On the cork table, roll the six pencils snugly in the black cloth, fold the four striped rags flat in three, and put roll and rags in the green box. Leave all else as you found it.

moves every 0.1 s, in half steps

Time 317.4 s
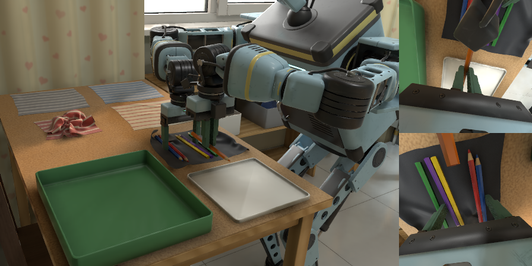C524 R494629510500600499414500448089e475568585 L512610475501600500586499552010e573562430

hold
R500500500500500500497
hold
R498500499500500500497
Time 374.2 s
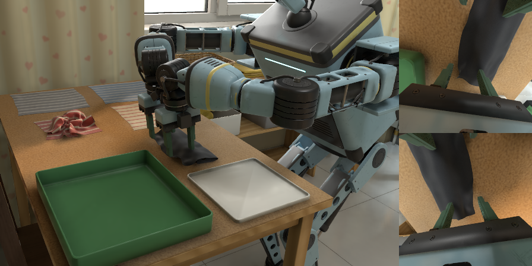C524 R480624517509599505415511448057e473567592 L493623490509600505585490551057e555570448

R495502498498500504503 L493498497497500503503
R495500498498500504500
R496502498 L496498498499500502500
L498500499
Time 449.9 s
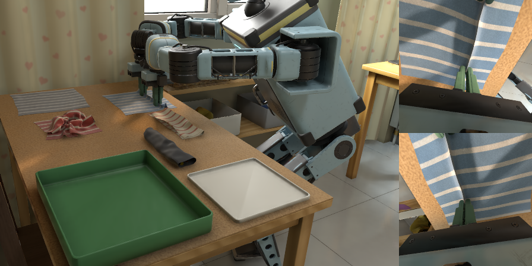C524 R452630625500600499414500448002e482572697 L468629597499600500585500552010e495572525

hold
L500502500500500500497
hold
hold
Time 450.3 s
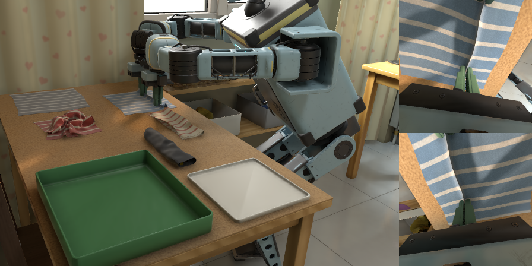C524 R452630625500600499414500448002e482572697 L468629598499600500586500552004e495572525

L500502500500500500506
hold
hold
L498502499501500498495
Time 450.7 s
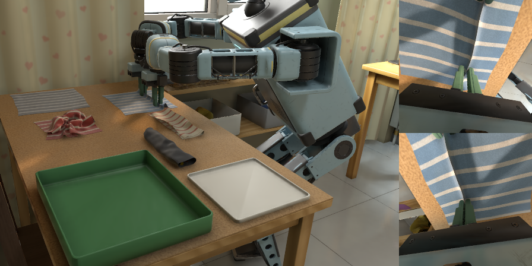C524 R452630625500600499414500448002e482572697 L468629598499600500586500552010e495572525

L498502499501500498495
L498502499500500500495
hold
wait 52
R495494498 L495492496498500499500
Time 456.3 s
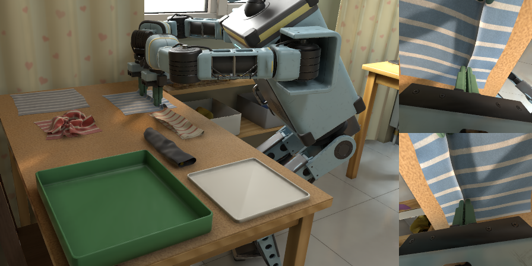C524 R452630625500600499414500448002e482572697 L468629597500600501586500552003e495572525

R490482493 L490484493
R487472490 L488474493
R485468489 L487470490
R482464490 L481468488
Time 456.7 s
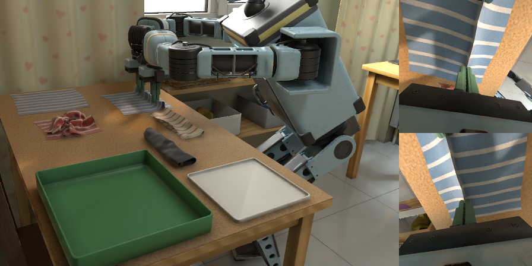C524 R449625624501600499414500448002e481570695 L466624596500600500586500552003e494569525

R480464487 L478468486
R477464483 L477464483
R474464480 L476462481
R473462477 L473462477
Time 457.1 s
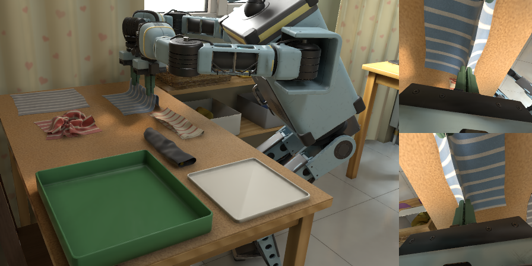C524 R444617620501600500414500448002e478567690 L461616592500600500586500552003e494566523

R472460475 L471462476
R472462475 L470462474
R472462475e486474463 L470462474e502474495
R472464475 L472464475e503472493
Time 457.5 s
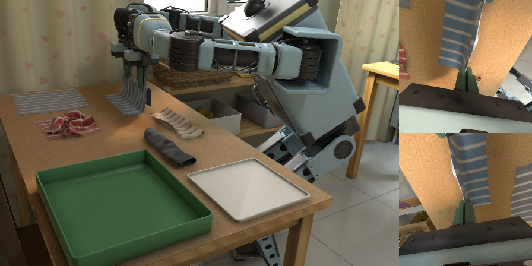C524 R438608615501600500414501448002e475562682 L454608587500600500586500552003e495561522

R473464473500500500500 L473466473
R476466470 L474466469
R477464464 L476464465
R479464458 L481464459
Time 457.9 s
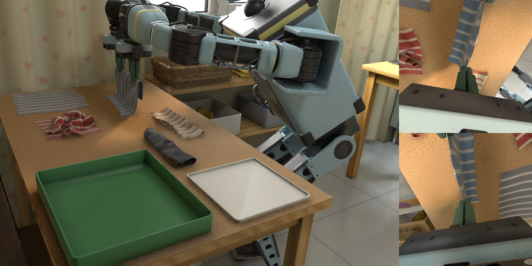C524 R433601608501600500414501448002e472558673 L449600580500600500586500552003e495556520

R481464453 L483462453
R485466450 L485466450
R489470450 L487470449
R492478453500500500500 L493478451
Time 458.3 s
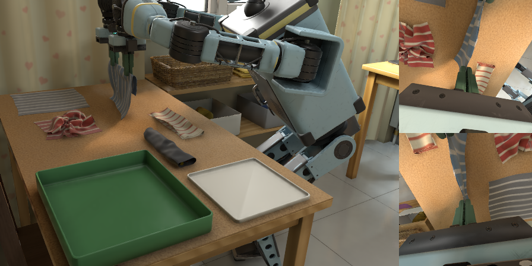C524 R429593598501600500414501448002e471554661 L445593569500600500586500552003e497553514

R498484455 L498484455
R501492457e502488461 L501492459
R505496459 L503496458
R508498458 L508498458e509496465
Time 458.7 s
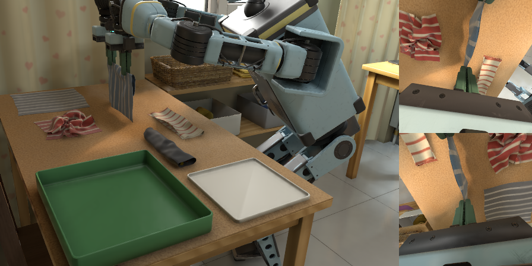C524 R429591588501600500414501448002e471552652 L445591560499600500586501552003e498553507

R511498455 L510500456e512494462
R513500455 L511500455
R512500457 L512498457
R510502463 L512502464499500497500
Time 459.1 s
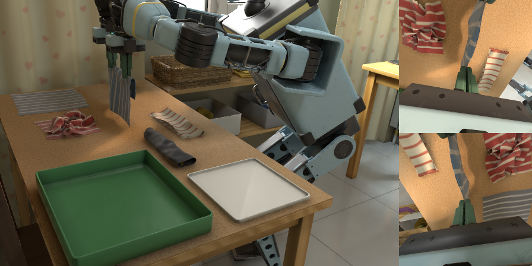C524 R432591579501600500414501448002e471552643 L448591550499600500586501552003e502553498

R507498468 L509498469
R508500477 L508500477
R506500485502500501500 L505500485
hold
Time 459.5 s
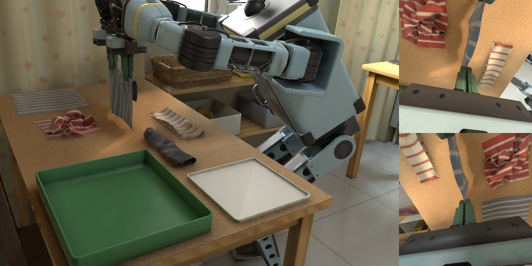C524 R434591573501600500414501448002e472551638 L449590545500600499586500552003e503553494

hold
L500500500
R500500500
hold
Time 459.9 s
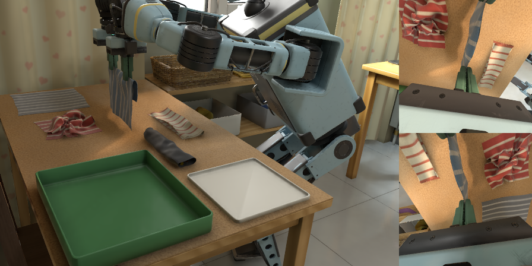C524 R434591573500600501414501448002e472551638 L449590545500600499586500552003e503553494

hold
hold
hold
hold
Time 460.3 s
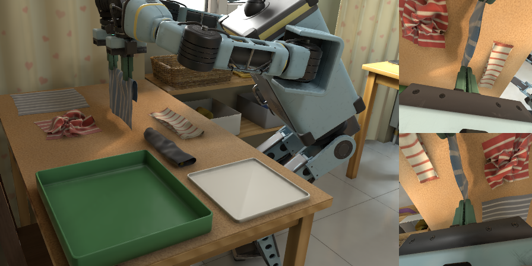C524 R434591573500600501414501448002e472551638 L449590545500600499586500552003e503553494

hold
hold
R502510501 L504508502
R505520502 L507516503
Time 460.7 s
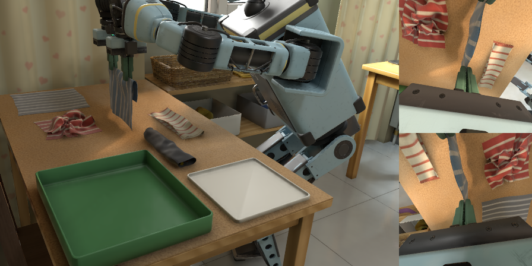C524 R434591573500600501414501448002e472552638 L450591545500600499586500552003e503554494

R508524506 L510520507
R510524507 L512520507
R514522508 L514520508
R516520509 L516520509
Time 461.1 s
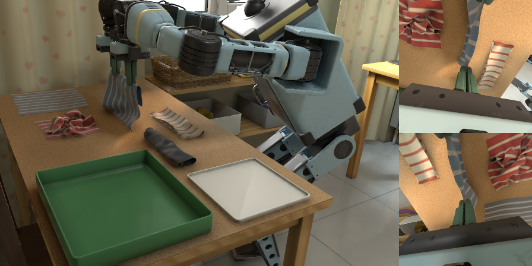C524 R436596574500600501414501448002e471555642 L452595546500600499586500552003e504556492

R517520512 L517520512
R517520512e497506523 L517520512
R519518512e497504523 L519520511e502504495
R521518511e498508525 L521520511
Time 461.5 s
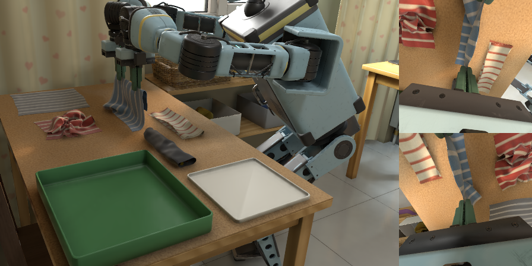C524 R439600577500600501414501448002e470557647 L456599549500600499586500552003e504558491

R523522512 L521520511
R522526514 L522526514
R524526515 L524526515
R524526515 L526526516
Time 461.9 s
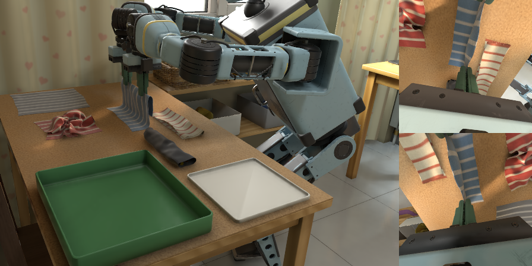C524 R445606580500600501414501448002e470560653 L461605552500600499586500552003e504561490

R522524514 L522524514
R519520511 L519522511
R516518509 L516518509
R512516507 L512514507
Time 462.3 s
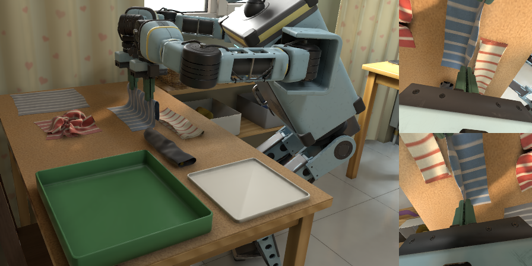C524 R449611582500600501414501448002e470562657 L465610555500600499586500552003e504563490

R510512507 L510512507
R508510506 L508512506
R507508503 L507510503
R504506502 L504506502
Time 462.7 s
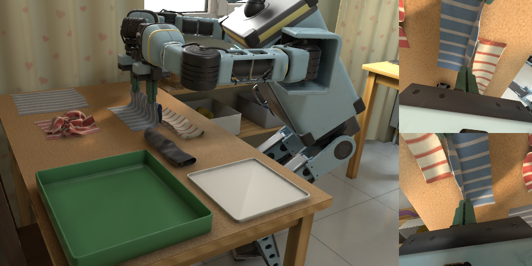C524 R451613584501600501414501448002e470564658 L467612556500600499586500552003e504565490

L502502501
hold
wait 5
L499500502
hold
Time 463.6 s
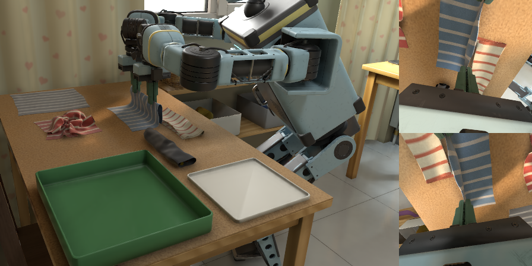C524 R451613584501600501414501448002e470564658 L468612556500600499586500552003e504565490

hold
hold
R492502494502500496500 L492502494501500498500
R482504490503500493500 L483502488502500495500e500496500
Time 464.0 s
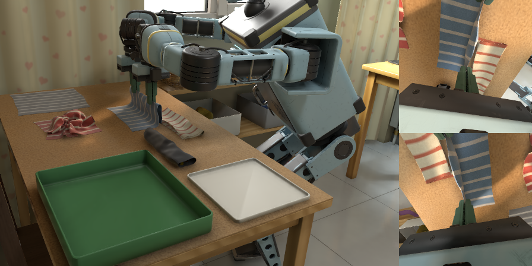C524 R450614583503600501414503448002e470564657 L466613555502600500586499552003e504565490

R480506487503500493500 L480504487505500493500
R479506489505500493500 L481506489505500493500
R481506489505500493500 L482506490505500493500
R482508490505500493500 L482506490505500493500
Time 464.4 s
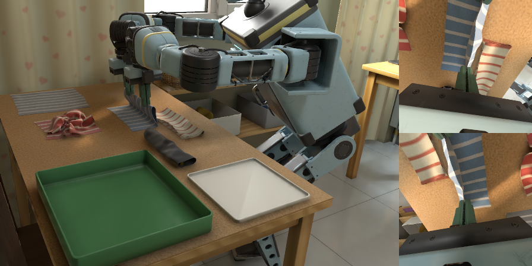C524 R446615581507600504415509448002e469565651 L463614553506600503585493552003e504566490

R482510490506500492500 L482510490504500491500
R483510488506500492500 L484512491504500491500
R484512491506500492500 L484512491506500492500
R484514491506500492500 L485514489506500492500
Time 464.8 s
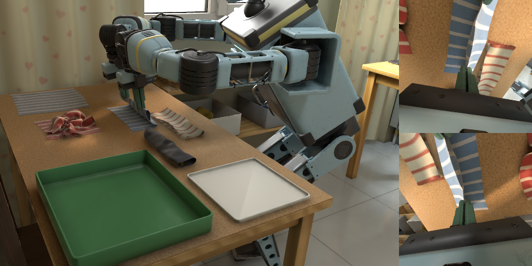C524 R442617579514599509416516449002e470566643 L459616551513599507585486551003e504568491

R486516492506500492500 L487516490507500490500
R487518490504500491500 L486516492507500490500
R487520490504500491500 L485518494506500492500
R486520492506500492500 L486518492503500493500
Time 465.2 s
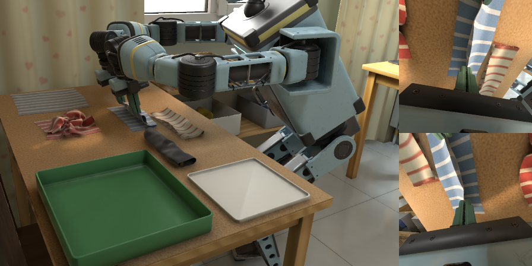C524 R439621576522597513417525450002e472568634 L455620549520597512583476550003e503571493

R488520493506500492500 L490520493503500493500
R490518493505500493500 L492518494505500493500
R493518497504500495500 L493518497505500493500
R496516498504500495500 L495514498502500495500
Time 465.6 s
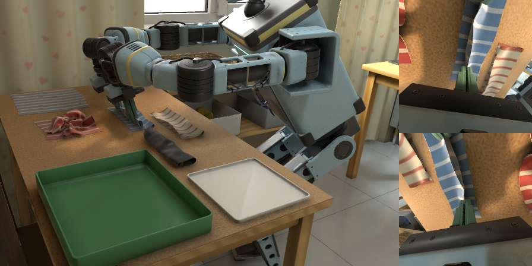C524 R437625575526595516418531451002e475570624 L454624548526596515582471549003e502574495

R498514499 L496512498502500496500
R498508499502500496500 L496508498502498496500
R498504499501500498500 L498504499
L500502500500500500500
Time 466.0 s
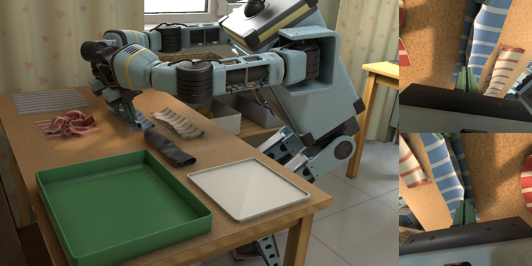C524 R437627575528594517419533451002e476571620 L453625547528595516581468550003e502575496

hold
hold
hold
R502496501499500502510 L500496500499500502505
R502494501498500504508 L502494501498500504508
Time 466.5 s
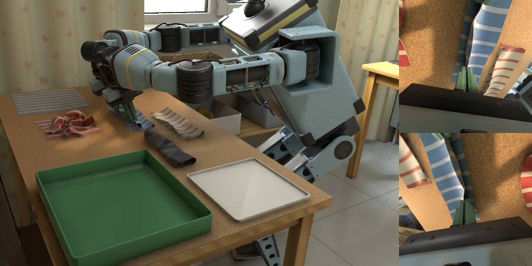C524 R437626575527595517419532451008e476571621 L453625547527595515581469550005e502575496

R500494500497500503500 L502494501498500505500
R501496498496500505506 L500496500498500505507
R498496499497500507500e492490527 L498498499495500507500
R497498501496500509509 L498498499494500508508
